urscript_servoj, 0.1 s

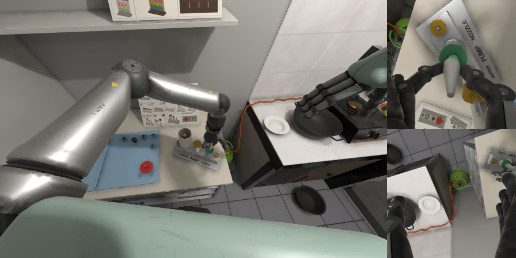R joints 170 46 -146 116 -84 46 46, 410 -344 1360, 0 0 -100, 0 100 0, 126, tips 0 -75 145, 23 74 147, 0 74 147, -23 74 147. L joints 93 -1 -115 85 -65 4 124, 487 -52 980, 1 0 -100, -60 80 -1, 18, tips 0 19 144, 23 -79 145, 0 -17 146, -23 -78 145. Torso joints 885. Base. Camera 129 5 1603, 60 6 -80, 10 -99 0
servoj([2.9650, 0.8021, -2.5456, 2.0207, -1.4667, 0.8107, 0.8047]) # right
rq_move(0) # right
set_thumb([0.000, -0.075, 0.145]) # right
set_index([0.023, 0.074, 0.147]) # right
set_middle([0.000, 0.074, 0.147]) # right
set_ring([-0.023, 0.074, 0.147]) # right
servoj([1.6217, -0.0107, -1.9988, 1.4903, -1.1411, 0.0716, 2.1581]) # left
rq_move(218) # left
set_thumb([0.000, 0.019, 0.144]) # left
set_index([0.023, -0.079, 0.145]) # left
set_middle([0.000, -0.017, 0.146]) # left
set_ring([-0.023, -0.078, 0.145]) # left
set_torso([0.885])
set_base([0.000, 0.000, 0.0000])

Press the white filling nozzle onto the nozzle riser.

servoj([1.6153, -0.0046, -2.0010, 1.4993, -1.1327, 0.0561, 2.1606]) # left
rq_move(248) # left
set_thumb([0.000, 0.010, 0.140]) # left
set_index([0.023, -0.078, 0.145]) # left
set_middle([0.000, -0.002, 0.141]) # left
set_base([0.000, 0.000, -0.0003])
